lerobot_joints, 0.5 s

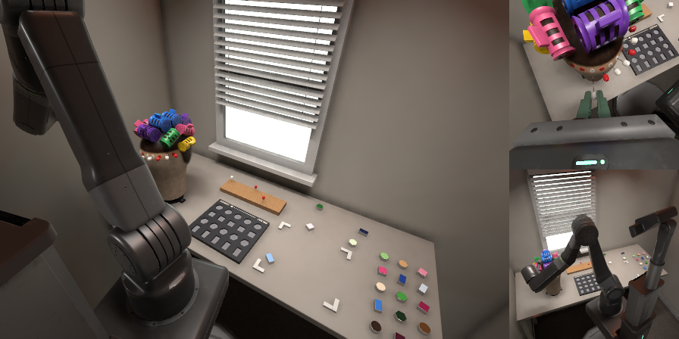R joints -70 27 102 -33 66 125, 346 310 254, 42 -31 -85, -60 -80 0, 10. Torso joints 433. Base. Camera -204 -259 672, 81 18 -56, 26 -96 6
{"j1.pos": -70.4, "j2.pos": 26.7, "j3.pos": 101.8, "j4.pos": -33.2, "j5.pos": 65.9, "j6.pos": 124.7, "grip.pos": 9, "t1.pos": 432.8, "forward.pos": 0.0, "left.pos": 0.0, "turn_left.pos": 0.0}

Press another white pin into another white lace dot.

{"j1.pos": -67.5, "j2.pos": 27.0, "j3.pos": 102.9, "j4.pos": -35.3, "j5.pos": 63.9, "j6.pos": 123.7, "grip.pos": 0, "t1.pos": 432.8, "forward.pos": 0.0, "left.pos": 0.0, "turn_left.pos": 0.0}
